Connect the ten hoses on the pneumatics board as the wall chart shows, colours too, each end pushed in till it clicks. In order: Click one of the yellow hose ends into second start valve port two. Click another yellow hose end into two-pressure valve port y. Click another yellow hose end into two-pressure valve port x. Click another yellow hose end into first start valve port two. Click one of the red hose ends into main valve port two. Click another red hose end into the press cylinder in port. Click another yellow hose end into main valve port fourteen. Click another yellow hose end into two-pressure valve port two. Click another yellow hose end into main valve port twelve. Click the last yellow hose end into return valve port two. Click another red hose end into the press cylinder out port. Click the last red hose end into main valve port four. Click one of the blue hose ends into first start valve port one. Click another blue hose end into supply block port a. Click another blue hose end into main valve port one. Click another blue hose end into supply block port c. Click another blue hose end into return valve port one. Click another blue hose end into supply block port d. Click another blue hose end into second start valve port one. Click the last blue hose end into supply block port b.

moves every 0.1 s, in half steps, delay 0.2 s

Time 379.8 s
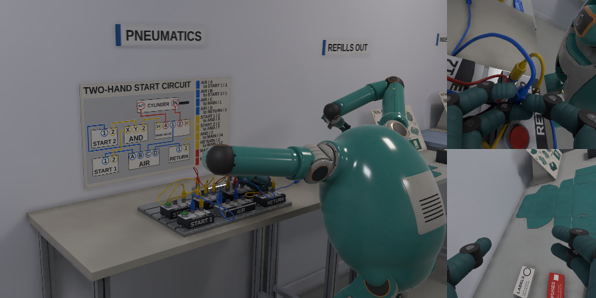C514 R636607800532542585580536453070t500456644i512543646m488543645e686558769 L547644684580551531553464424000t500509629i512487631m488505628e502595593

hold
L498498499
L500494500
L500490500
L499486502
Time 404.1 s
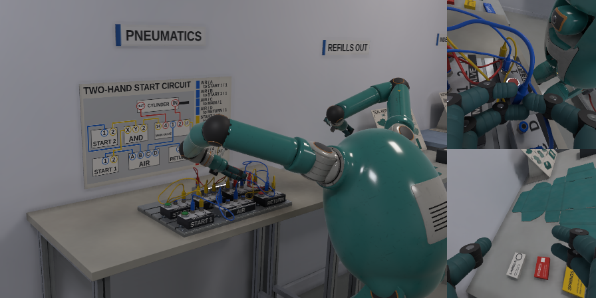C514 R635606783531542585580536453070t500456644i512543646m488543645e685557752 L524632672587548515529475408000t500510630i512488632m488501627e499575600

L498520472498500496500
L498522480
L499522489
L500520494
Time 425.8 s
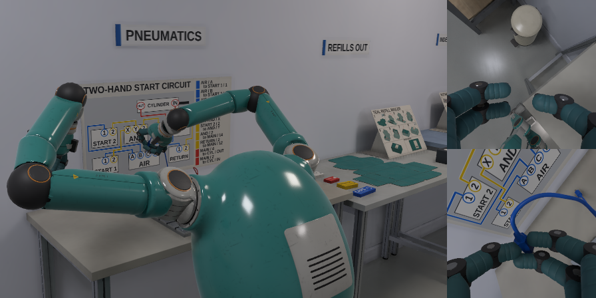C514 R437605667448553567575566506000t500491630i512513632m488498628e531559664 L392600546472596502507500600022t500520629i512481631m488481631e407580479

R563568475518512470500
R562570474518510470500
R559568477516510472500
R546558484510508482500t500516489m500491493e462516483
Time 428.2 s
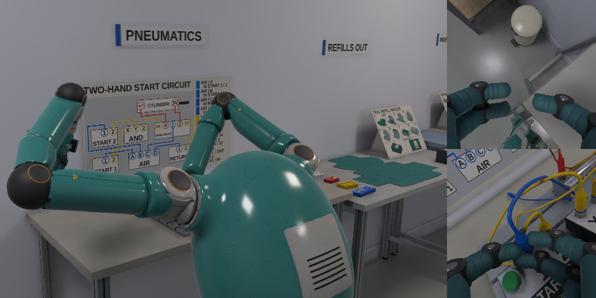C514 R462641651475544586594533510000t500492630i512513632m488498629e505563646 L392600546472596502507500600022t500520629i512481631m488481631e407580479

R492500506
R499500502
R505500497
R505502494
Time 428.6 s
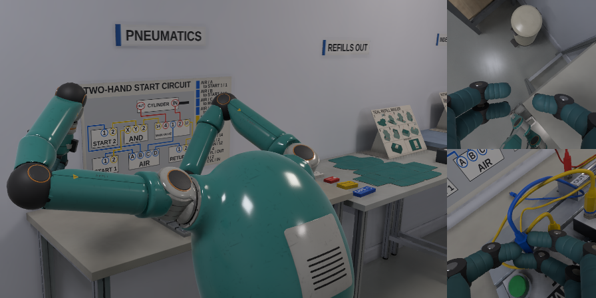C514 R460641652476544586594533509000t500492630i512513632m488498629e504564646 L392600546472596502507500600022t500520629i512481631m488481631e407580479

R504500495
R503502497
R501504498
R500508500
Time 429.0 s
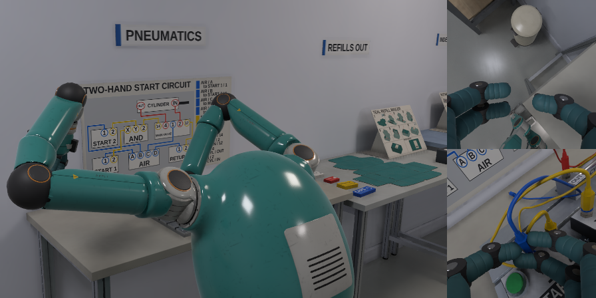C514 R461642651475544586594533510000t500492630i512513632m488498629e504564646 L392600546472596502507500600022t500520629i512481631m488481631e407580479

R500512500
R502516501i500482490m500493494
R502516501
Rt500517487i500480489m500492493
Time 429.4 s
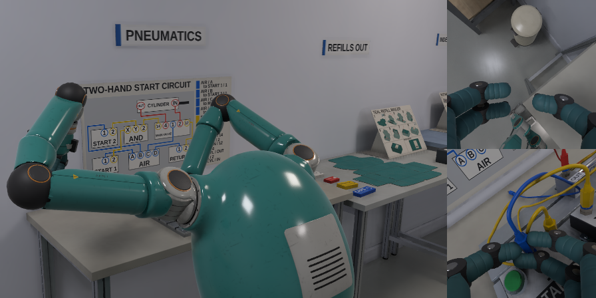C514 R461643651475544586594534510000t500492630i512513632m488498629e504565646 L392600546472596502507500600022t500520629i512481631m488481631e407580479

R502508501t500519485i500479488m500490492
Rt500520484i500478487
hold
hold
R500510503
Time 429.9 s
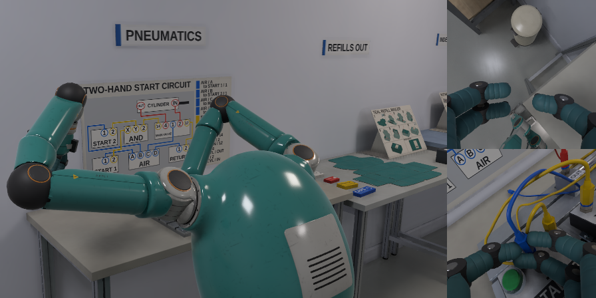C514 R461644651475544586594534510000t500492630i512513632m488498629e503566646 L392600546472596502507500600022t500520629i512481631m488481631e407580479

R500512503
R502518501
R502524501
R502528501
R500528503
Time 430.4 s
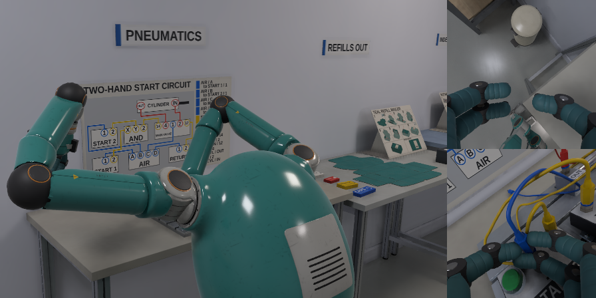C514 R461644651475544586594534510000t500492630i512513632m488498629e503566646 L392600546472596502507500600022t500520629i512481631m488481631e407580479

R500524503
hold
hold
R500512503
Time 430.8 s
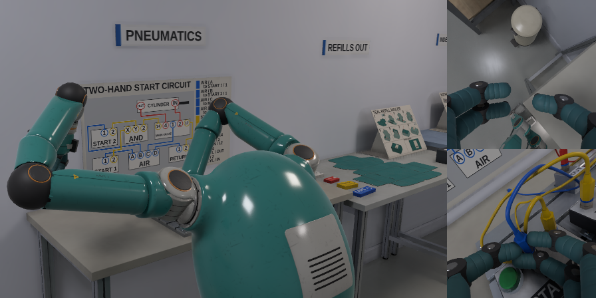C514 R461646651475543587594534510000t500492630i512513632m488497628e502568646 L393600545471596502507500600022t500520629i512481631m488481631e407580479

R500502503
R500500503
hold
R500500503
hold
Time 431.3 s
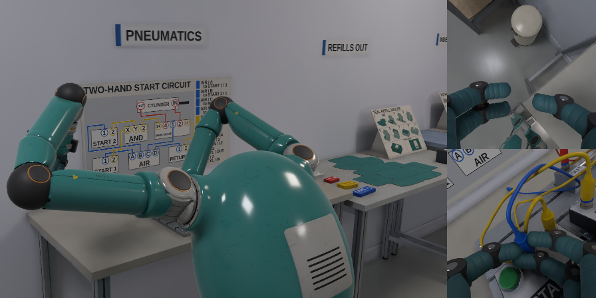C514 R461646651475545586594533510000t500492630i512513632m488497629e502567646 L392600546472596502507500600022t500520629i512481631m488481631e407580479

Rt500519484i500480488
Rt500513489i500484491m500497495
R502500501500500500500t500499497i500496496m500511500
R500496500t500490499i500504498m500520502
R501492498t500488500i500505498m500520502
R504488495t500490501i500505499m500520504
R504480493t500496501m500515503
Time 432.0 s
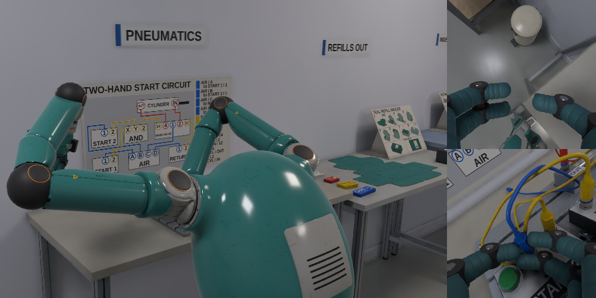C514 R461645651475545586594533510002t500489629i512515631m488503627e502567646 L392600546472596502507500600022t500520629i512481631m488481631e407580479

R504462483t500499500i500501500m500505501
R508444472m500498500
R508436470
R506436474499500502500
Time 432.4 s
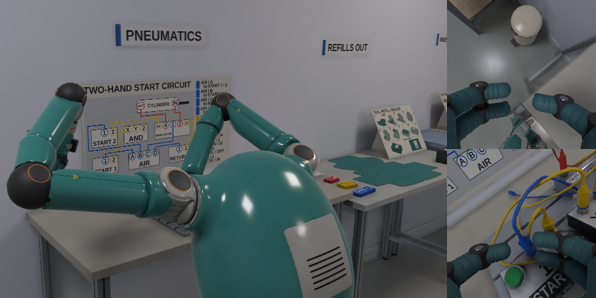C514 R462640649475545586594533510023t500480630i512519630m488523631e504563645 L392600546472596502507500600022t500520629i512481631m488481631e407580479

R501438493492506512500
R493442518486512525500m500499500
R486452538482518537500e552478531
R483462548479522543500
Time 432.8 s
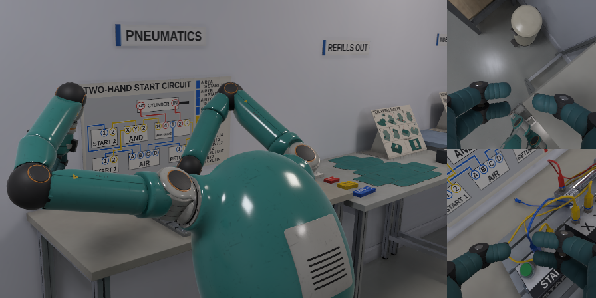C514 R463626644475546585593537508022t500480629i512519630m488519630e510554644 L392600546472596502507500600022t500520629i512481631m488481631e407580479

R480470554477524546500
R478478560474526549500
R477484564474526549500
R477490564473526548500
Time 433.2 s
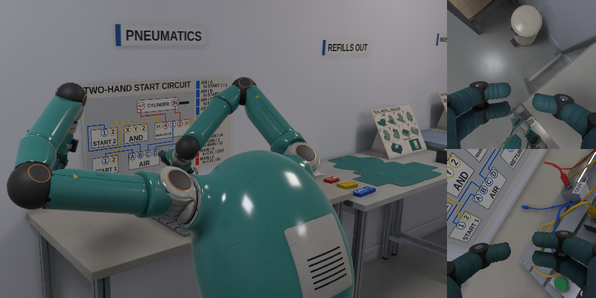C514 R460618652473550583580559490021t500480629i512519630m488519630e521552652 L392600546472596502507500600022t500520629i512481631m488481631e407580479

R477494564473528548500
R477498564471528546500
R477502564472530545500
R478506566472530545500e525528526
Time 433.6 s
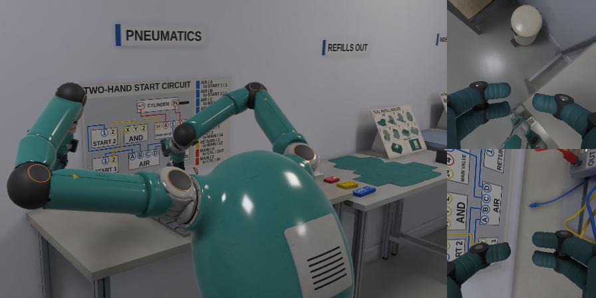C514 R455615668470556577544580459021t500480629i512519630m488519630e530557662 L392600546472596502507500600022t500520629i512481631m488481631e407580479

R478510563471532543500
R478512563469532542500
R478518563469532542500
R478522563471534541500
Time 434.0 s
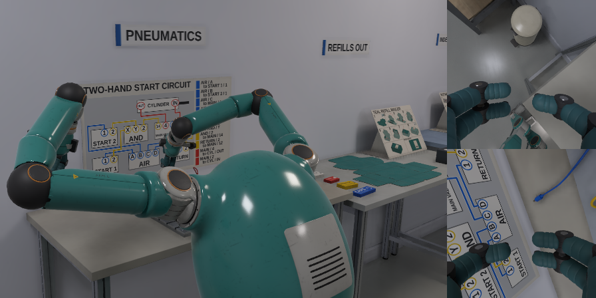C514 R450616682468562572505577436021t500480629i512519630m488519630e536563668 L392600546472596502507500600022t500520629i512481631m488481631e407580479

R478526560471534541500
R478530557469534539500
R480534554470536538500e498534512
R481540550469536537500
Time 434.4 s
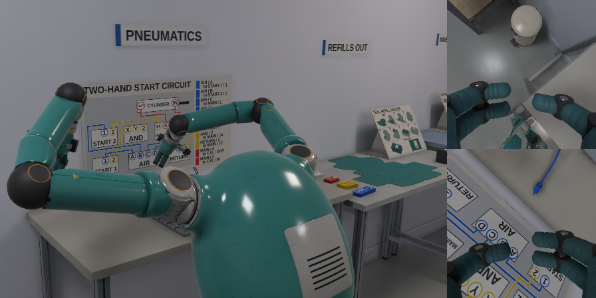C514 R445621695465567566466556425021t500480629i512519630m488519630e538572672 L392600546472596502507500600022t500520629i512481631m488481631e407580479

R484546547469536537500
R485548542467538535500
R487552536469538534500
R489554528470536532500
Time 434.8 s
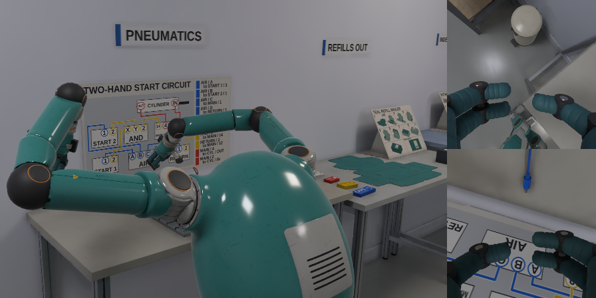C514 R441630706463572559434524429021t500480629i512519630m488519630e537581675 L392600546472596502507500600022t500520629i512481631m488481631e407580479

R493554520474532528500
R495552515476528522500
R498552509484520515500e496524502
R499546504492510509500e496520502
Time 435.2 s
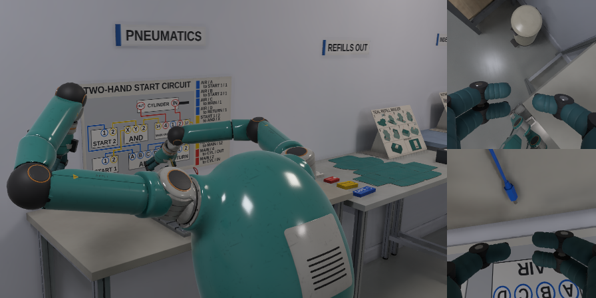C514 R439641713461575553415492448021t500480629i512519630m488519630e536590677 L392600546472596502507500600022t500520629i512481631m488481631e407580479

R499528502
hold
hold
hold
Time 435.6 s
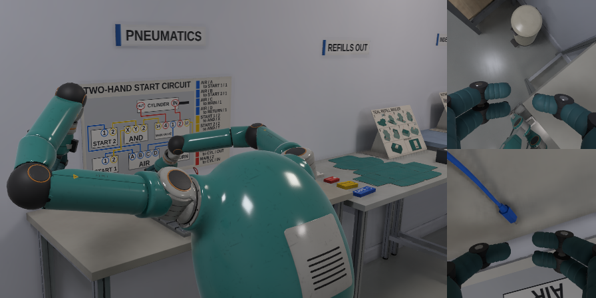C514 R438651714460576551411481458021t500480629i512519630m488519630e535595677 L392600546472596502507500600022t500520629i512481631m488481631e407580479

R506512502
R509524505
R510530503
R509528502
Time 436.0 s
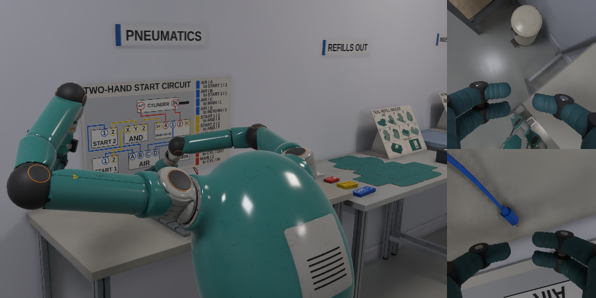C514 R439653714460576551411482458021t500480629i512519630m488519630e535596677 L392600546472596502507500600022t500520629i512481631m488481631e407580479

R506528502
R502526501
R500524500
R500516500
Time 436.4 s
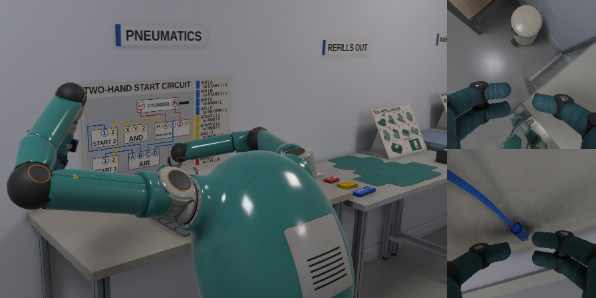C514 R441658715460576551411482458021t500480629i512519630m488519630e537599678 L392600546472596502507500600022t500520629i512481631m488481631e407580479

R500508500
hold
hold
Ri500500501
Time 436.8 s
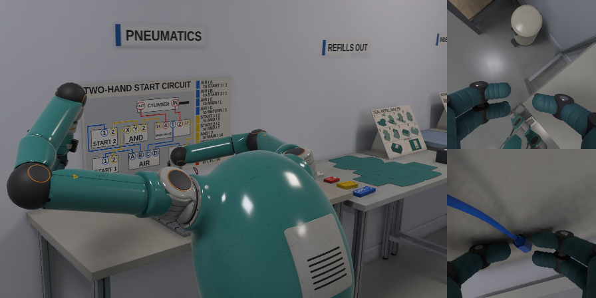C514 R441661715460576551411482458021t500480629i512519630m488519630e536601678 L392600546472596502507500600022t500520629i512481631m488481631e407580479

Rt500504500i500496501m500496500
Rt500505500m500495500
Ri500495500m500495500
Rt500503500i500495500m500495500
Rt500503500i500495500m500495500
Rt500503500i500495500m500495500
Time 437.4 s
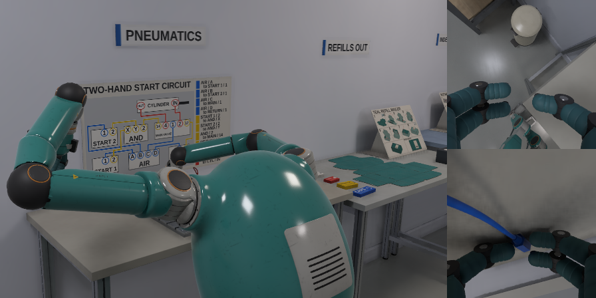C514 R440661715460576551411481458013t500485629i512516631m488514630e536601678 L392600546472596502507500600022t500520629i512481631m488481631e407580479

Rt500503500i500495500m500495500
Rt500504500i500495500m500495500
Rt500499500i500499500m500498500
Rt500506495i500494497m500496497
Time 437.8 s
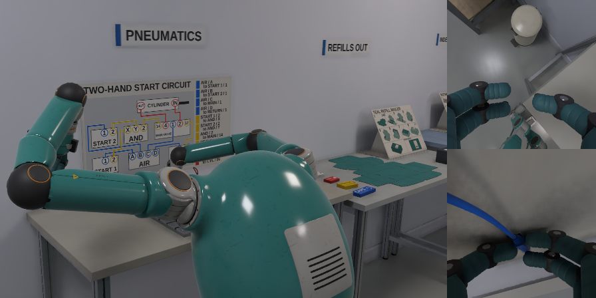C514 R440661715460576551411481458005t500487630i512512631m488508631e536601678 L392600546472596502507500600022t500520629i512481631m488481631e407580479

Rt500513490i500488493m500491493
Rt500518487i500484490m500487491
Rt500516488i500483490m500491494
Rt500517488i500481489m500493496
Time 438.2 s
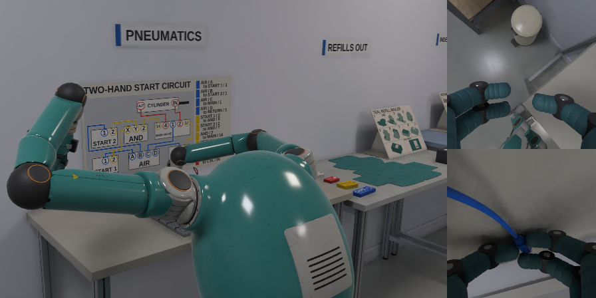C514 R440661715460576551411481458000t500490628i512513631m488501626e536601678 L392600546472596502507500600022t500520629i512481631m488481631e407580479

Ri500480489m500493496
hold
Rt500517488i500479488m500493495
hold
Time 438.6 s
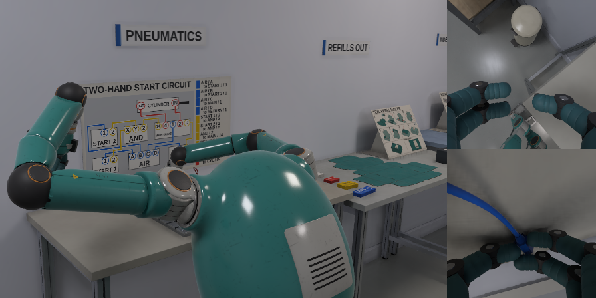C514 R441661715460576551411481458000t500491628i512513631m488499626e536601678 L392600546472596502507500600022t500520629i512481631m488481631e407580479

R500498500
R500492500
R499480502t500516489i500479488m500493496
R499468502t500512492i500481490m500496498
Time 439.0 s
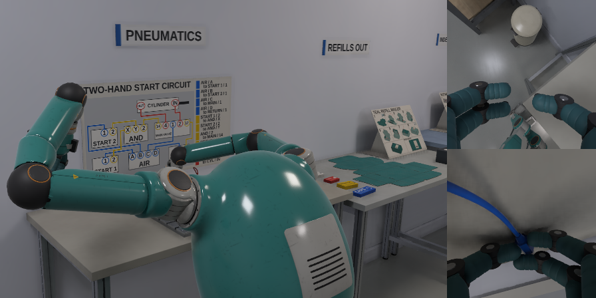C514 R441661715460576551411482458000t500491629i512513631m488498626e536600678 L392600546472596502507500600022t500520629i512481631m488481631e407580479

R500456500t500509494i500484492m500498499
R501444498497500500500t500507496i500486493m500500499e506466500
R505420497485504505500e516456500
R512400492470508511500t500508495e523452501
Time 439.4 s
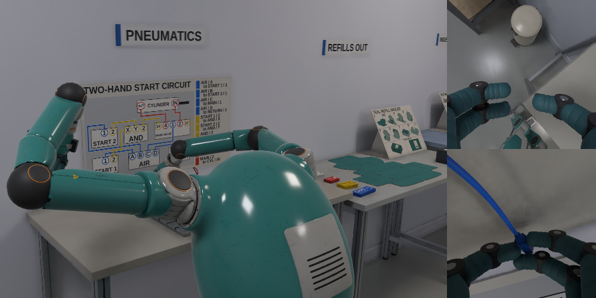C514 R441653715460576551411482458000t500491630i512513632m488498627e537598678 L392600546472596502507500600022t500520629i512481631m488481631e407580479

R523394483457512513500e533456502
R533400470450514512500t500509494i500486492m500498499
R545412460446516511500t500511493i500484491m500497498
R553420450443516509500t500513491i500483490m500495497
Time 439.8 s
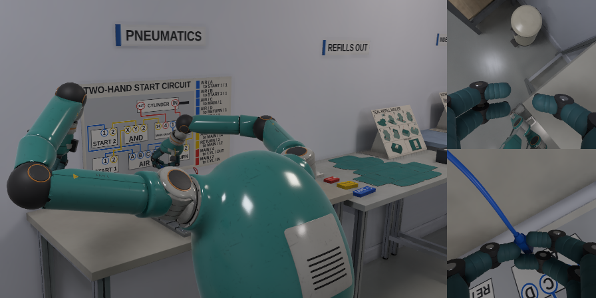C514 R444633711456583534411465471000t500490630i512513632m488499627e542588678 L392600546472596502507500600022t500520629i512481631m488481631e407580479

R562434443444516504500t500514490i500481489m500494496
R569442435443518502500t500516488i500480487m500493495
R573458430443518499500t500518487i500478486m500492494e560490501
R575468427441518495500e561494499
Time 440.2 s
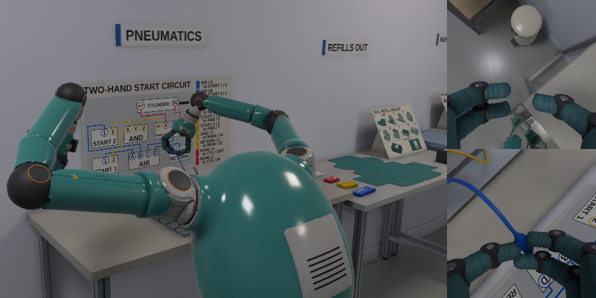C514 R454618701453588507412453495000t500491630i512513632m488499627e552583679 L392600546472596502507500600022t500520629i512481631m488481631e407580479

R576478426441516492500m500491494e562500498
R576490426444516489500i500477485
R579500423442516485500
R579508423442514482500
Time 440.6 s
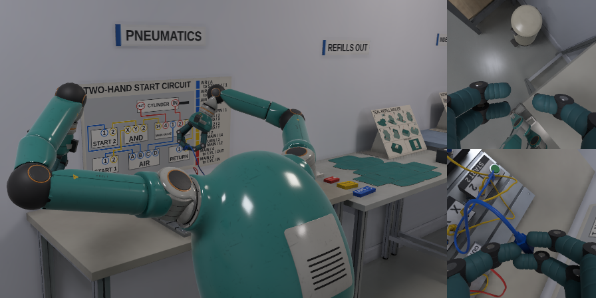C514 R472609682454585473412461528000t500491630i512513632m488498627e566581678 L392600546472596502507500600022t500520629i512481631m488481631e407580479

R578520424444512479500
R576528426444512476500e565510485
R574542429445510475500
R568556432447508473500
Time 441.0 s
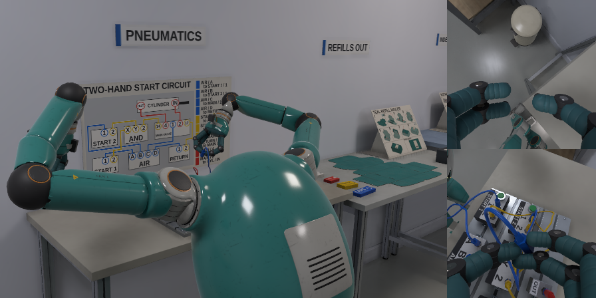C514 R489611665460573446413488548000t500491630i512513632m488497628e580584677 L392600546472596502507500600022t500520629i512481631m488481631e407581479

R558572444451506471500
R544578458460504473500
R526572472475502484500t500517488i500478486m500493494
R513556488490500494500t500513491i500480488m500496496
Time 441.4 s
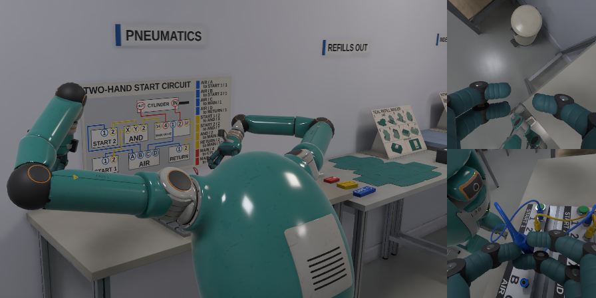C514 R501621652467558426417519552000t500491630i512513632m488497628e591588673 L392600546472596502507500600022t500520629i512481631m488481631e407580479

R505532497t500510494i500483490m500498498
R501512498t500508495i500485491m500500499
hold
hold
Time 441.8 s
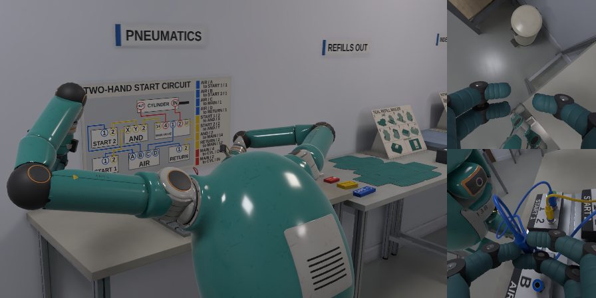C514 R505632648470551419419531549000t500491630i512513632m488498628e593592674 L392600546472596502507500600022t500520629i512481631m488481631e407580479

hold
R508504512496500499500
R516510521490502499500
R522518524487502500500
R520522523489502501500
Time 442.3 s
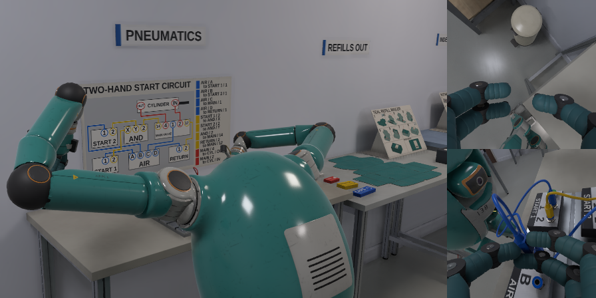C514 R506633650470549418419533549000t500491630i512513632m488499628e593592674 L392600546472596502507500600022t500520629i512481631m488481631e407580479

R515524516e501506498
R506524508498500499500e499504502
R503522503e497502503
R502520501
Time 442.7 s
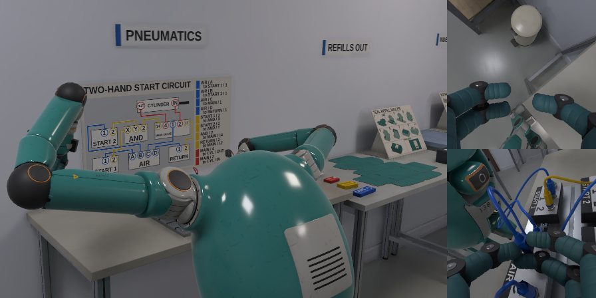C514 R510637654469544416420535548000t500491630i512513632m488499628e594594673 L392600546472596502507500600022t500520629i512481631m488481631e407580479

R499514502
R500514500
R500512500
R500512500
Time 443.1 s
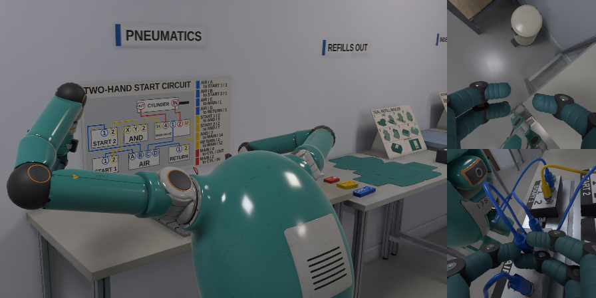C514 R510641654470544416420536548000t500491630i512513632m488499628e593595674 L392600546472596502507500600022t500520629i512481631m488481631e407580479

R500514500
R500514500t500510494i500483490m500497498
R500512500t500514490i500484492m500496496
Rt500516488i500483491m500494495
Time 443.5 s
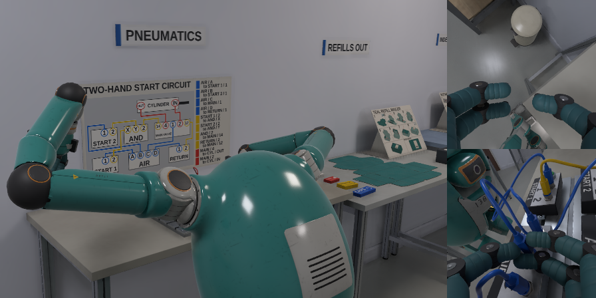C514 R510643654469544415420536548000t500490630i512512632m488498628e593596674 L392600546472596502507500600022t500520629i512481631m488481631e407580479

Rt500517487i500481490m500493495
Rt500519485i500480488m500492493
Ri500479488m500491493
R500508500
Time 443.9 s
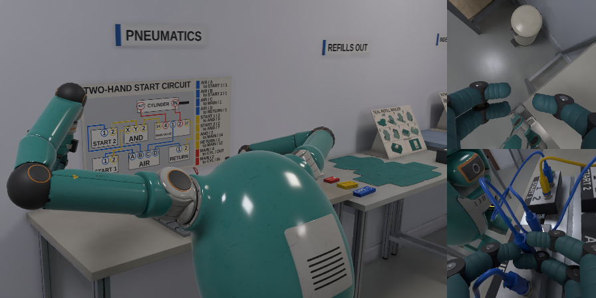C514 R510644654470544416420536548000t500491630i512513632m488498628e593596674 L392600546472596502507500600022t500520629i512481631m488481631e407580479

R499512502
R499516502
R502522501
R502526501
R502530501
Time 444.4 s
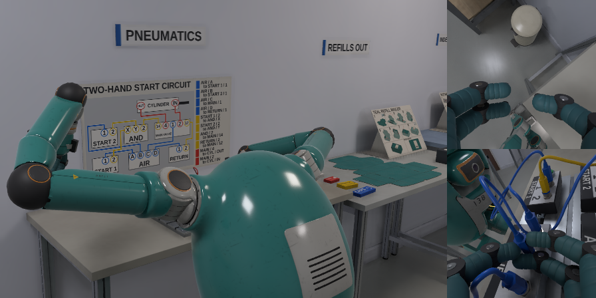C514 R510644654469544416419535548000t500491630i512512632m488497628e592597674 L392600545472596502507500600022t500520629i512481631m488481631e407580479

hold
hold
hold
R500510500
R500500500
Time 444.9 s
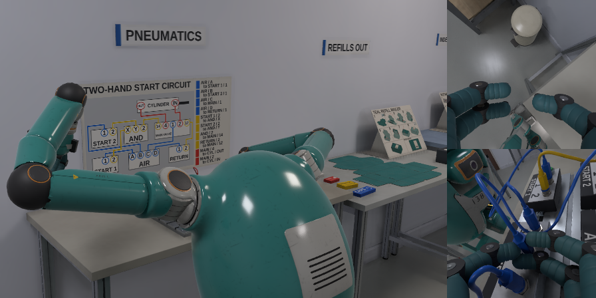C514 R510646654469544416419535548000t500490630i512512632m488497628e592597675 L393600545472596502507500600022t500520629i512481631m488481631e407580479

R500498500
R500498500
hold
Rt500517487i500481489m500494494
